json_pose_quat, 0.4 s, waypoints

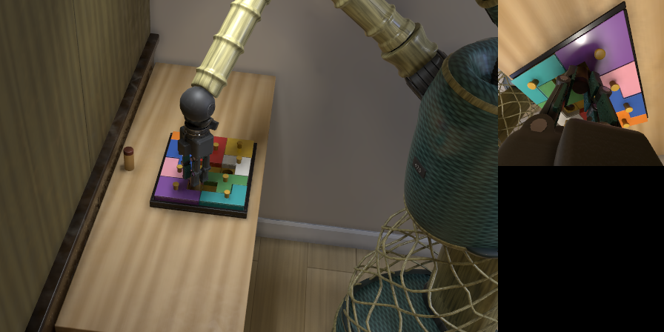R 741 -204 74, 0 0 -100, 37 -93 0, 25. Camera 1086 1117 1291, -27 -71 -65, -95 29 7
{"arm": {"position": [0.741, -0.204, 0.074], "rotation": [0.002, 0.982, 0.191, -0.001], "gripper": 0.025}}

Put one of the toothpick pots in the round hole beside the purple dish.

{"arm": {"position": [0.740, -0.204, 0.074], "gripper": 0.040}}
